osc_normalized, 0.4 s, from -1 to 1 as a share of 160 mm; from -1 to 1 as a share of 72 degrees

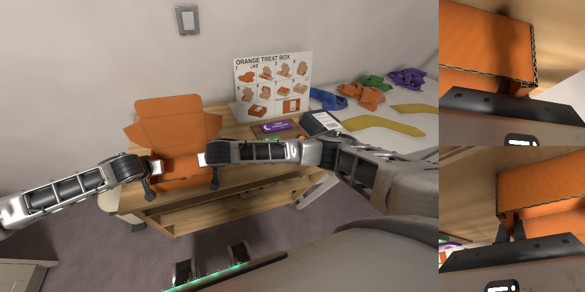R 432 -81 43, 50 -3 -86, 6 100 0, 9. L 460 143 20, 49 -3 -87, 5 100 0, 9. Base. Head -15 50. Camera 112 -21 516, 62 -17 -76, -26 -97 0

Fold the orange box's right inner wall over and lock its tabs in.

[0.001, 0.003, -0.016, 0.000, -0.004, -0.005, 0.85, -0.002, 0.003, 0.041, 0.000, 0.000, 0.000, 0.53, 0.000, 0.000, 0.000, 0.000, 0.000]
